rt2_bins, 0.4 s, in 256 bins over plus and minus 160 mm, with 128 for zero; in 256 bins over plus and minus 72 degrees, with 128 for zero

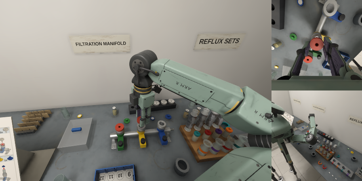R 557 -58 1000, 0 0 -100, -91 -42 0, 38. Base. Camera 245 -7 1354, 83 -7 -55, -8 -100 0

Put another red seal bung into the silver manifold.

0 129 127 115 128 128 128 191 128 128 128
